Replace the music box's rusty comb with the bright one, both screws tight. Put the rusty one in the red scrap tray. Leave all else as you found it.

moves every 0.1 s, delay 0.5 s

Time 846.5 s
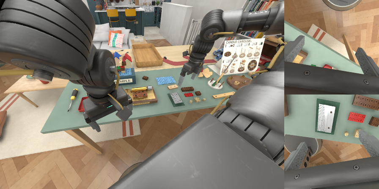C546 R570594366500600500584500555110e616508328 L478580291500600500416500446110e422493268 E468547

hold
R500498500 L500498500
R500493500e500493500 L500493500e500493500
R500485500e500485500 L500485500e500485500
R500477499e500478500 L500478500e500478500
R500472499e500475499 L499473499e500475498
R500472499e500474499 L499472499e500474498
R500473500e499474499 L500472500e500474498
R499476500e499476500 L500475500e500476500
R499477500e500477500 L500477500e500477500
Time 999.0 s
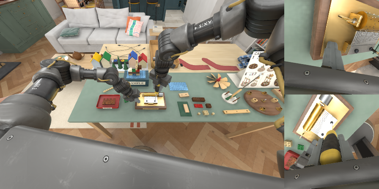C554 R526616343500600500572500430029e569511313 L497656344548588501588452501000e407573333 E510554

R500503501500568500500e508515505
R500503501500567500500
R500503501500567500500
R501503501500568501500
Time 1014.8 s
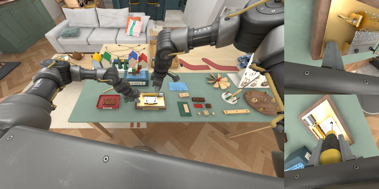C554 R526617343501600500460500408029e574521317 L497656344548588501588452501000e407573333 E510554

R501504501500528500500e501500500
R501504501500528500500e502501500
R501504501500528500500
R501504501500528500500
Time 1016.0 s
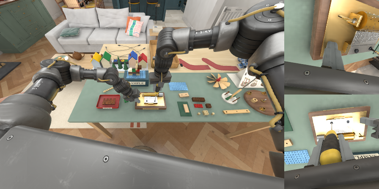C554 R526617343500600499400500496029e577526318 L497656344548588501588452501000e407573333 E510554

R501504501500508500500
R501504501500516500500e500500500
R501504501499522500500e498496499
R501504501499526500500e498499500
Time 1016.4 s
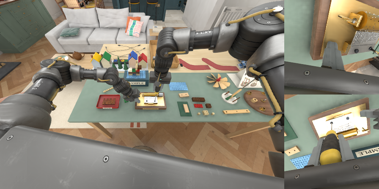C554 R526617343500600499400500507029e578527318 L497656344548588501588452501000e407573333 E510554

R500504501500527500500e500503501
R500504501500528500500
R501504501500528500500
R501504501500529501500e501501500
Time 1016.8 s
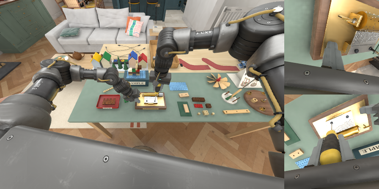C554 R526617343500600499403500524029e578526318 L497656344548588501588452501000e407573333 E510554

R501504501499528501500e500497499
R501504501499522500500
R500504501500516500500
R501501502500496500500 L500501501
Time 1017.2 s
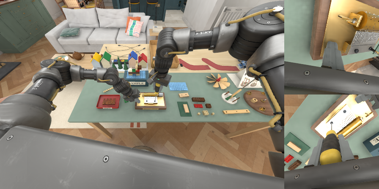C554 R526617343500600499417500556029e578528318 L497656344548588501588452501000e407574333 E510554

R501501502
hold
hold
hold
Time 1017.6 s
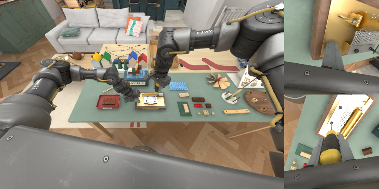C554 R526617343500600499435500576029e578526318 L497656344548588501588452501000e407573333 E510554

R500498500 L501504501
R500496499 L501506500
R500494499
R500495500500496500500
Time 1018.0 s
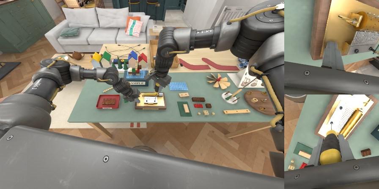C554 R526617343499600499430500571029e578526317 L497656343548588500588452501000e406573333 E510554

R499496501500476500500
R497496501500453500500
R494498501500439500500
R491499501500436500500
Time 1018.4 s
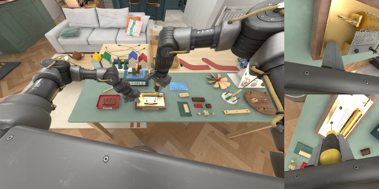C554 R526616342499600500430500571029e578525317 L497656344548588501588452501000e407573333 E510554

R488500501500436500500e481485496
R486500501500435500500e478484495
R484500501500435500500e477485495
R484500501500435500500e478487495
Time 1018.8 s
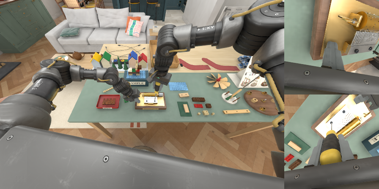C554 R525614342500600499404500529029e576521317 L497656344548588501588452501000e406573333 E510554

R485500501500435500500e477487494
R486500502500436501500e480489494
R487501501500435501500e484494496
R489500502500435500500e490502500
